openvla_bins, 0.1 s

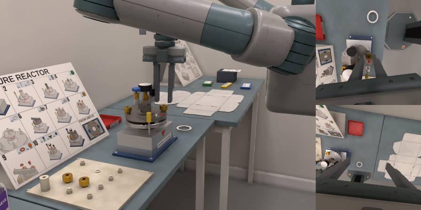R -28 -291 1229, 2 96 27, 41 -25 88, 128. L 18 -22 1013, -2 97 26, 97 8 -22, 30. Base. Camera 414, -2 -96 -27

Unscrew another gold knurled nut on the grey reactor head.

128 128 128 128 128 128 255 128 133 129 128 128 128 61 128 128 128
